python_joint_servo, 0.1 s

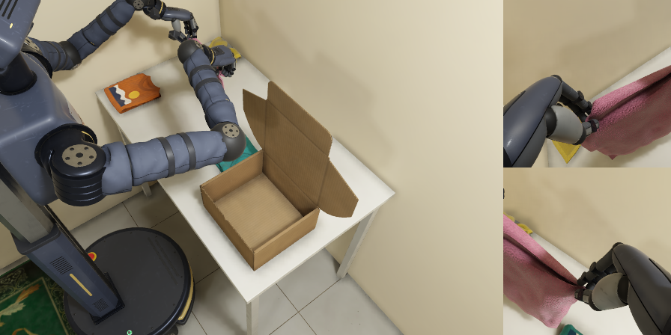R joints 75 11 -80 91 33 -73 76, 596 100 1048, 15 20 -97, 97 14 17, 2, tips 16 34 126, 21 52 126, 3 50 127, -12 47 121, -28 49 110. L joints 30 42 -10 104 52 -73 16, 597 291 1049, 15 -23 -96, -97 13 -18, 1, tips 18 -37 124, 21 -54 126, 4 -52 125, -13 -47 122, -28 -49 110. Torso joints 766. Base. Camera 79 -804 1933, 34 48 -81, 81 -58 0
right.servo_j([1.305, 0.185, -1.399, 1.591, 0.578, -1.271, 1.335])
right.gripper.move(0.002)
right.move_thumb(0.016, 0.034, 0.126)
right.move_index(0.021, 0.052, 0.126)
right.move_middle(0.003, 0.050, 0.127)
right.move_ring(-0.012, 0.047, 0.121)
right.move_little(-0.028, 0.049, 0.110)
left.servo_j([0.521, 0.731, -0.181, 1.815, 0.899, -1.277, 0.271])
left.gripper.move(0.001)
left.move_thumb(0.018, -0.037, 0.124)
left.move_index(0.021, -0.054, 0.126)
left.move_middle(0.004, -0.052, 0.125)
left.move_ring(-0.013, -0.047, 0.122)
left.move_little(-0.028, -0.049, 0.110)
torso.move(0.766)
base.move(0.000, 0.000, 0.000)

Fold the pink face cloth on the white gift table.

right.servo_j([1.305, 0.186, -1.400, 1.590, 0.578, -1.273, 1.334])
right.gripper.move(0.000)
right.move_thumb(0.016, 0.051, 0.121)
right.move_index(0.020, 0.044, 0.123)
right.move_middle(0.004, 0.044, 0.124)
right.move_little(-0.028, 0.050, 0.110)
left.servo_j([0.503, 0.623, -0.077, 1.812, 0.831, -1.367, 0.190])
left.gripper.move(0.000)
left.move_thumb(0.016, -0.047, 0.121)
left.move_index(0.020, -0.047, 0.123)
left.move_middle(0.005, -0.050, 0.124)
left.move_little(-0.027, -0.049, 0.110)
